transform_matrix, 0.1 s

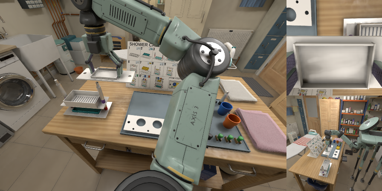R 625 224 246, -1 0 -100, -2 100 0, 107. Base. Head 8 42. Camera 239 12 493, 73 10 -68, 14 -99 0
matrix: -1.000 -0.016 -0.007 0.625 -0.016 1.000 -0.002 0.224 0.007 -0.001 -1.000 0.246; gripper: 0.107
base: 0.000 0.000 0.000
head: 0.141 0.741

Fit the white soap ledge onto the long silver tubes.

matrix: -1.000 -0.025 0.002 0.620 -0.025 1.000 0.000 0.274 -0.002 0.000 -1.000 0.253; gripper: 0.098
head: 0.142 0.741
